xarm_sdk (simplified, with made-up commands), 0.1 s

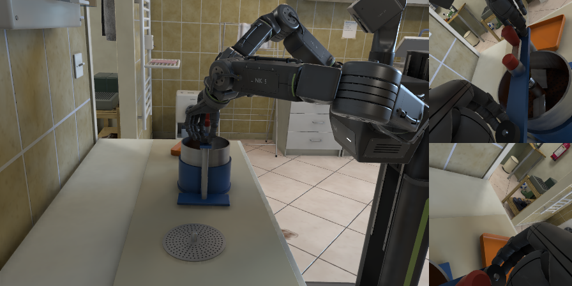R 538 -59 997, 0 0 -100, 59 -81 0, 24, tips 12 20 104, 17 57 106, 3 56 105, -10 56 102, -23 58 91. L 537 141 997, 0 0 -100, -59 81 0, 24, tips 12 -21 104, 17 -58 105, 3 -57 105, -10 -56 102, -24 -57 92. Base. Camera 538 997 1275, -3 -95 -32, -100 1 4
right.set_servo_cartesian([537.8, -58.7, 997.3, -179.8, 0.0, 36.0])
right.set_gripper_position(257)
right.move_thumb(12.3, 19.5, 104.4)
right.move_index(17.4, 56.7, 105.7)
right.move_middle(3.4, 56.4, 105.3)
right.move_ring(-10.4, 55.5, 102.5)
right.move_little(-23.0, 58.1, 91.4)
left.set_servo_cartesian([536.8, 140.8, 997.2, 180.0, -0.1, -143.9])
left.set_gripper_position(251)
left.move_thumb(12.5, -21.1, 104.4)
left.move_index(17.5, -57.6, 105.5)
left.move_middle(3.3, -57.3, 104.9)
left.move_ring(-10.4, -56.0, 102.3)
left.move_little(-23.5, -57.1, 91.6)
base.move(0.0, 0.0, 0.0)

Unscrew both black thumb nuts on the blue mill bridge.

right.set_servo_cartesian([537.7, -59.4, 997.5, -179.8, 0.1, 52.6])
right.set_gripper_position(77)
right.move_thumb(13.8, 34.4, 100.4)
right.move_index(17.5, 50.3, 103.1)
right.move_middle(3.4, 55.2, 104.2)
right.move_ring(-10.4, 53.4, 102.5)
right.move_little(-22.9, 54.9, 92.0)
left.set_servo_cartesian([537.4, 139.5, 997.4, 179.9, -0.2, -127.3])
left.set_gripper_position(82)
left.move_thumb(13.5, -30.4, 101.9)
left.move_index(17.5, -53.6, 104.0)
left.move_middle(3.5, -55.7, 104.9)
left.move_ring(-10.4, -53.4, 102.3)
left.move_little(-23.5, -56.3, 91.7)
base.move(0.0, 0.1, 0.0)
